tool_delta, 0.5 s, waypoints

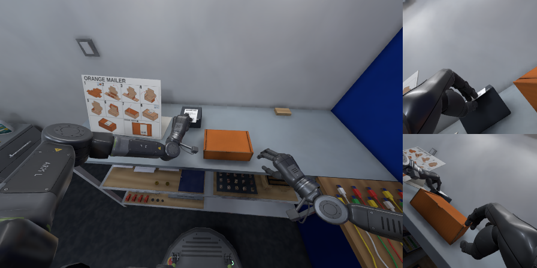R 247 470 287, -30 71 64, -30 -70 64, 31, tips 15 23 124, 24 70 125, 6 70 125, -10 40 66, -21 39 60. L -65 471 541, 21 53 82, -13 85 -51, 2, tips 15 -36 125, 24 -52 126, 7 -54 126, -10 -40 66, -22 -39 59. Base. Head 1 45. Camera 1401, 0 73 69, 100 0 0

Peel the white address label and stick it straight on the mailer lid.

R499500501500500500500t500500500i500500500m500500500r500500500l501500500 L501495492500500500498t502485494i497510496m499508496r500500495l501499496 B500500500
